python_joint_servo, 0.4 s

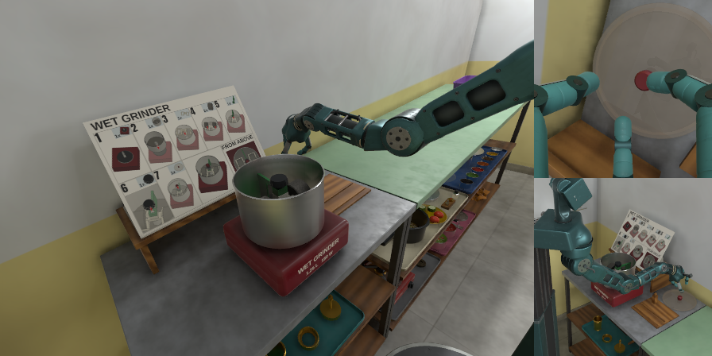R joints -46 43 53 -26 -31 -152, 592 466 113, 41 25 -88, -74 -46 -48, 52, tips 0 -34 152, 30 17 152, -30 17 153. Torso joints 677. Base. Camera -311 418 514, 86 15 -49, 10 -99 -12
arm.servo_j([-0.798, 0.754, 0.930, -0.451, -0.539, -2.662])
arm.gripper.move(0.052)
arm.move_thumb(0.000, -0.034, 0.152)
arm.move_index(0.030, 0.017, 0.152)
arm.move_middle(-0.030, 0.017, 0.153)
torso.move(0.677)
base.move(0.000, 0.000, 0.000)

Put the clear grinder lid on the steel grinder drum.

arm.servo_j([-0.799, 0.754, 0.960, -0.431, -0.566, -2.685])
arm.gripper.move(0.051)
arm.move_middle(-0.029, 0.017, 0.153)
torso.move(0.631)
